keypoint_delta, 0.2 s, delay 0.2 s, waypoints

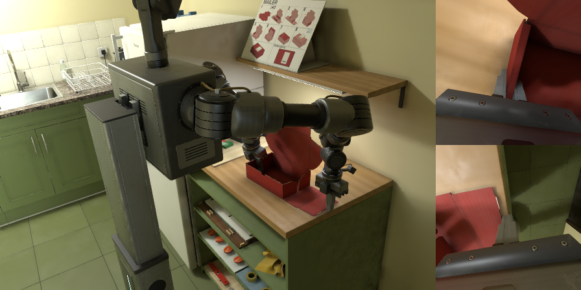R 343 823 1119, 0 100 0, 57 0 -82, 0. L 118 821 1437, 22 97 14, 57 0 -82, 9. Base. Camera 843, -4 43 90, 100 8 0

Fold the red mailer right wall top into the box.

R496509503500500501500500501 L499504502497500503502500495 B500500500
